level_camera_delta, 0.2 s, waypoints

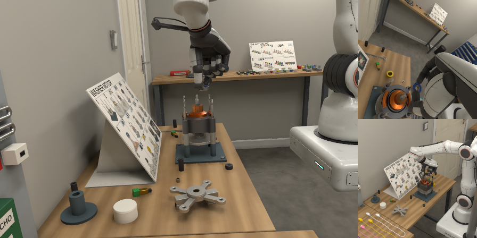R 74 149 888, 1 100 3, 41 -3 91, 12, tips 24 42 155, 25 88 157, 9 64 89, -15 61 79, -31 59 72. Base. Camera 1165, -2 27 96, 100 6 0

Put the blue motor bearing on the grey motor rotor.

R478507487499499500488t501506498i501495498m500499500r500501500l501500500 B500500500
